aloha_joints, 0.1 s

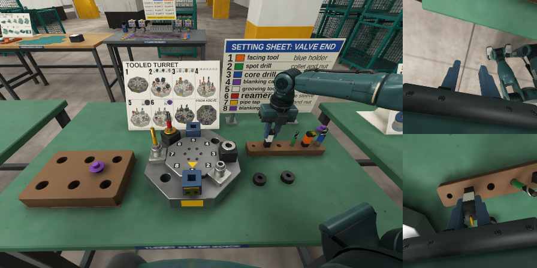R joints 103 68 -116 86 96 -77 37, 467 -452 90, 0 0 -100, -36 -93 0, 20. L joints 116 82 -103 119 -80 100 18, 354 367 215, 0 1 -100, -35 -94 0, 36. Torso joints 389. Base. Head -22 40. Camera 108 -32 506, 71 -28 -65, -37 -93 0
[2.029, 1.424, -1.789, 2.083, -1.399, 1.749, 0.310, 0.33, 1.801, 1.192, -2.025, 1.497, 1.671, -1.341, 0.648, 0.18, 0.389, 0.000, 0.000, 0.000, -0.382, 0.701]

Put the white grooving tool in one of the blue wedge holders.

[2.029, 1.425, -1.790, 2.083, -1.400, 1.748, 0.309, 0.33, 1.849, 1.193, -1.988, 1.506, 1.679, -1.422, 0.609, 0.00, 0.389, 0.000, 0.000, 0.000, -0.381, 0.700]
